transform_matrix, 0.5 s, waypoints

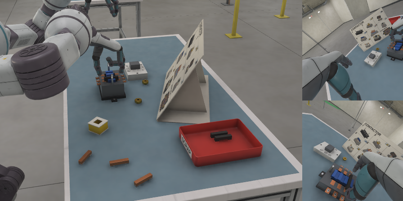R 602 260 110, 1 1 -100, 93 36 1, 42, tips 21 15 153, 21 101 155, 9 54 93. L 464 627 240, 0 0 -100, -100 0 0, 119, tips 21 14 152, 30 -130 154, 6 -130 154. Base. Camera 949 -972 676, -13 86 -49, 99 15 0
right matrix: -0.361 0.932 0.006 0.602 0.932 0.361 0.005 0.260 0.003 0.007 -1.000 0.110; gripper: 0.042; thumb: 0.021 0.015 0.153; index: 0.021 0.101 0.155; middle: 0.009 0.054 0.093
left matrix: 0.000 -1.000 0.000 0.464 -1.000 0.000 0.000 0.627 0.000 0.000 -1.000 0.240; gripper: 0.119; thumb: 0.021 0.014 0.152; index: 0.030 -0.130 0.154; middle: 0.006 -0.130 0.154
base: 0.000 0.000 0.000

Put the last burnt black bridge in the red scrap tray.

right matrix: -0.361 0.933 0.005 0.602 0.933 0.361 0.006 0.260 0.004 0.007 -1.000 0.087; thumb: 0.021 0.014 0.153
left matrix: 0.000 -1.000 0.000 0.465 -1.000 0.000 0.000 0.627 0.000 0.000 -1.000 0.240
